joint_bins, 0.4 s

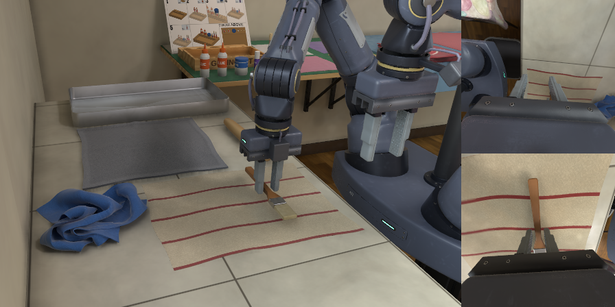R joints -20 40 14 93 -30 63 -41, 450 -12 36, 1 0 -100, -100 1 -1, 24. L joints -19 3 1 100 -19 84 -67, 364 190 198, 0 0 -100, 100 1 0, 45. Torso joints 386. Base. Camera 811 660 480, -34 -83 -44, -93 37 3

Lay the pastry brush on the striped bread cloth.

128 131 127 128 127 127 129 42 128 128 128 128 128 128 128 104 128 128 128 128
